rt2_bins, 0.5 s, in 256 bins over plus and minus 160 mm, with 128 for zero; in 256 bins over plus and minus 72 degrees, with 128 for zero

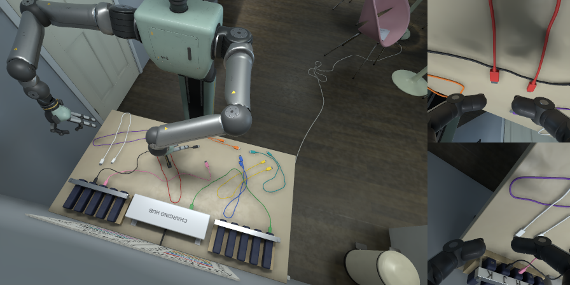R 477 -427 137, 20 16 -97, -65 76 -1, 25, tips 0 -23 129, 23 103 129, 0 20 130, -23 103 129. L 407 -1 72, -37 -19 -91, 55 -83 -6, 25, tips 0 23 129, 23 -103 129, 0 -20 131, -23 -103 129. Base. Camera 768 305 966, -46 -8 -89, -26 96 5

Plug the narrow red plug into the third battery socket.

0 121 121 129 128 128 128 204 128 128 128 128 128 128 128 128 128 128 128 128 119 67 104 127 129 115 204 128 128 128 128 128 128 128 128 128 128 128 128 128 128 128
